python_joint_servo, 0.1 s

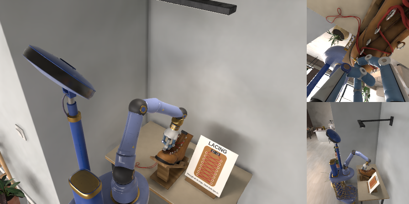R joints -25 31 -39 100 18 85 71, 404 -7 1046, -47 10 -88, -6 -99 -9, 13, tips 0 27 100, 7 4 134, -8 4 134. Torso joints 583. Base. Camera -517 -618 2174, 65 50 -57, 62 -79 2
arm.servo_j([-0.443, 0.544, -0.681, 1.752, 0.316, 1.483, 1.243])
arm.gripper.move(0.013)
arm.move_thumb(0.000, 0.027, 0.100)
arm.move_index(0.007, 0.004, 0.134)
arm.move_middle(-0.008, 0.004, 0.134)
torso.move(0.583)
base.move(0.000, 0.000, 0.000)

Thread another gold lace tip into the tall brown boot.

arm.servo_j([-0.445, 0.543, -0.681, 1.748, 0.317, 1.487, 1.247])
arm.gripper.move(0.000)
arm.move_thumb(0.000, 0.027, 0.099)
arm.move_index(0.001, 0.001, 0.130)
arm.move_middle(-0.002, 0.002, 0.130)
